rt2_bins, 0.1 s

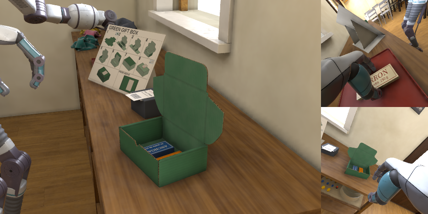R 478 -429 300, 22 8 -97, 91 33 24, 48, tips 22 24 153, 29 92 155, 5 92 154. L 309 828 25, 0 -1 -100, -46 89 -1, 67, tips 21 -14 153, 30 -101 155, 6 -101 155. Base. Camera 895 -1093 535, -14 91 -38, 99 15 -1

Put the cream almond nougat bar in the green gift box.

0 128 128 128 128 128 128 152 128 128 128 128 128 128 128 128 128 128 128 128 128 128 128 123 128 126 128 128 131 128 128 131 128 128 128 128
